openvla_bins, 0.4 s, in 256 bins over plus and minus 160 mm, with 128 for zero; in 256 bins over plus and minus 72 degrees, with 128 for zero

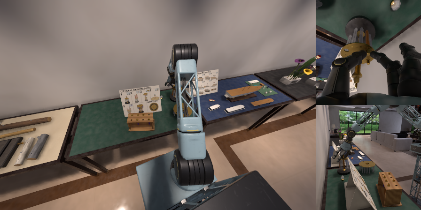R 183 -220 1222, 18 39 90, -78 -51 37, 8, tips 0 -17 176, 30 94 177, 0 15 178, -30 94 177. Base. Head -22 48. Camera 963, 0 -67 -74

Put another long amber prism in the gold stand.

128 129 130 128 128 128 0 128 128 128 128 128 128 128 128 128 128 128 128 128 128 128 128 128
